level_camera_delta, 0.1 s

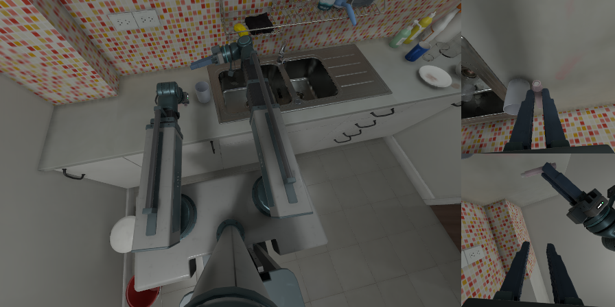R -165 491 619, -96 23 -16, 7 -38 -92, 28. L -234 639 543, -4 85 52, -100 -1 -6, 12. Camera 1652, 0 93 37, 100 0 0

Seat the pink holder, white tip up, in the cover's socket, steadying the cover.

R500500500500500500500 L500500501499501499497
